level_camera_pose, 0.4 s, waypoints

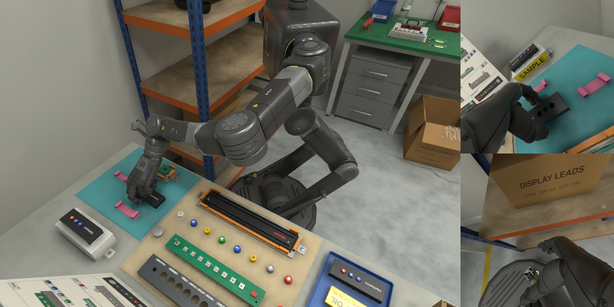R 114 994 1188, -29 66 -69, -50 51 70, 96, tips 15 -12 123, 21 106 124, 4 106 125, -13 107 122, -28 104 102. L -273 677 554, 0 100 0, 56 0 83, 54, tips 15 -12 124, 24 -81 125, 6 -81 125, -10 -41 66, -22 -39 59. Base. Camera 1502, -1 68 73, 100 1 0
R528749547471566431450551570096t500500500i500500500m500500500r500500500l500500500 L432669389500600500556500583054t500500500i500500500m500500500r500500500l500500500 B500500500

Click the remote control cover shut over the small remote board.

R528749547472566431450551570096 L432670388500600500556500583045t500495500i500505500m500505500r500500499l501500500
